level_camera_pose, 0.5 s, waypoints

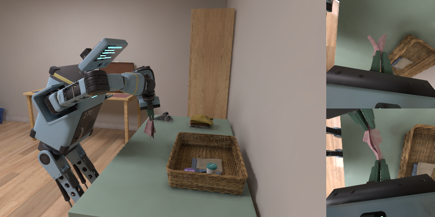R -61 395 1292, 11 96 25, 98 -15 13, 4. L -79 396 1385, 18 96 -22, 98 -16 12, 5. Base. Camera 622, 0 25 97, 100 -1 0
R485599573511596525598485513004 L480599596518596478598484512005 B500500500

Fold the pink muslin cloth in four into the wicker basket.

R483594572524594523596480483000 L487594595516596477596479481006
